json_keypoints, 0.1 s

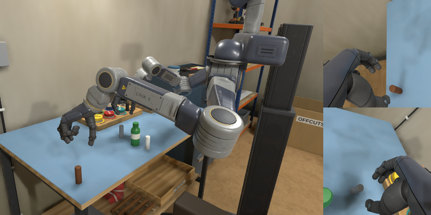R 499 135 128, 0 0 -100, 87 50 0, 42, tips 15 18 125, 24 75 125, 6 75 125, -10 40 66, -21 39 60. L 455 479 153, 1 0 -100, -98 -19 -1, 56, tips 15 -11 124, 24 -82 125, 7 -82 125, -10 -40 66, -21 -39 60. Base. Camera 4 983 501, 33 -88 -33, -93 -37 7
{"right": {"points": [499.0, 135.1, 247.5, 472.2, 119.6, 127.5, 526.3, 150.9, 127.6], "thumb": [15.4, 17.8, 124.6], "index": [23.7, 75.2, 125.4], "middle": [6.1, 75.4, 125.3], "ring": [-9.9, 39.9, 65.8], "little": [-21.4, 39.0, 59.7]}, "left": {"points": [454.6, 478.3, 272.6, 418.2, 471.5, 152.4, 492.5, 485.9, 152.9], "thumb": [15.0, -11.2, 124.3], "index": [24.1, -81.6, 125.4], "middle": [6.6, -82.2, 125.1], "ring": [-9.6, -40.0, 65.5], "little": [-21.2, -38.6, 59.8]}, "base": [0.0, 0.0, 0.000]}

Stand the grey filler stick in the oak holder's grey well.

{"right": {"points": [499.3, 134.4, 247.6, 472.4, 118.9, 127.5, 526.3, 150.1, 127.6], "ring": [-10.0, 40.0, 65.6], "little": [-20.8, 39.1, 59.1]}, "left": {"points": [455.2, 477.4, 272.9, 418.4, 470.9, 152.6, 493.2, 485.3, 153.1], "thumb": [15.2, -11.5, 124.2], "index": [24.0, -81.8, 125.4], "middle": [6.6, -82.3, 125.1], "ring": [-9.6, -40.0, 65.1], "little": [-21.0, -38.6, 59.8]}, "base": [-0.1, 0.1, 0.014]}
